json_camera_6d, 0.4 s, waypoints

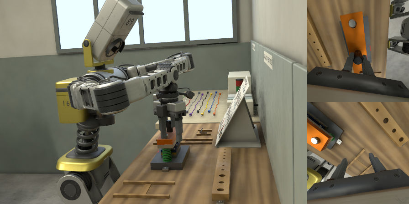R 60 117 1301, 7 98 16, 66 8 -75, 65. L 64 86 1519, 7 98 17, -82 -4 58, 24. Base. Camera 485, -7 -98 -16
{"right": {"position": [0.060, 0.117, 1.301], "rotation": [0.748, -0.160, 0.644, 0.659, 0.077, -0.748], "gripper": 0.065}, "left": {"position": [0.064, 0.086, 1.519], "rotation": [-0.573, 0.179, -0.800, -0.816, -0.036, 0.577], "gripper": 0.024}, "base": [0.000, 0.000, 0.000]}

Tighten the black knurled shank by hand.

{"right": {"position": [0.060, 0.116, 1.301], "rotation": [0.749, -0.154, 0.645, 0.659, 0.071, -0.749], "gripper": 0.065}, "left": {"position": [0.063, 0.086, 1.518], "rotation": [-0.997, 0.076, 0.010, -0.002, -0.160, 0.987], "gripper": 0.000}, "base": [-0.001, 0.000, 0.000]}
